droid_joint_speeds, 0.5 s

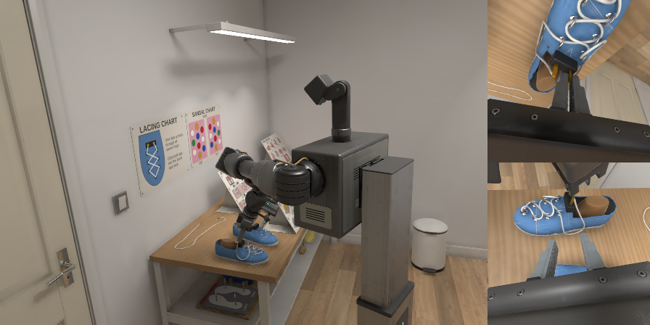R joints 68 37 -91 92 -37 8 24, 543 -84 131, 8 73 -68, 88 26 38, 36. L joints 93 -12 -128 83 -70 -11 -134, 539 46 109, 33 26 -91, -62 78 0, 5. Torso joints 847. Base. Camera -529 1066 852, 68 -69 -25, -72 -69 -7

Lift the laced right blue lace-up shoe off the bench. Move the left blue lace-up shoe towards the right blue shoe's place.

[0.00, 0.00, 0.00, 0.00, 0.00, 0.00, 0.00, 0.67, 0.08, 0.02, 0.06, 0.09, -0.06, 0.04, 0.07, 0.82, 0.000, 0.000, 0.000, 0.000]
